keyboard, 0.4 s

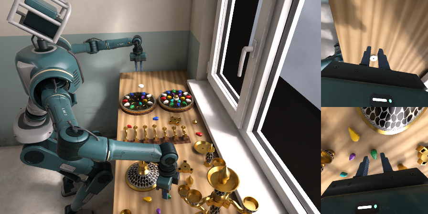R 28 777 539, 1 100 0, 32 0 95, 34. L -151 723 1499, 1 100 0, 100 -1 1, 21. Base. Camera 1505, 0 57 82, 100 0 0

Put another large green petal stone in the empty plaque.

R> a3 f11 w2 e1 j1
